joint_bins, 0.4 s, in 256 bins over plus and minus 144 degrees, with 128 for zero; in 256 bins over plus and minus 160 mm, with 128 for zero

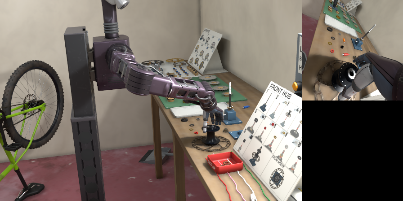R joints 76 87 -95 108 111 -43 -43, 398 -317 78, -4 3 -100, 64 77 0, 81, tips 12 -11 103, 18 89 104, 3 89 105, -10 90 102, -24 88 86. Torso joints 662. Base. Camera -22 -1746 673, 12 94 -30, 99 -15 -6

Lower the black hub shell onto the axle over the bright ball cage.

126 127 127 127 129 130 126 255 128 128 128 128 128 128 128 128 128 128 128 128 128 128 128 128 128 128 128
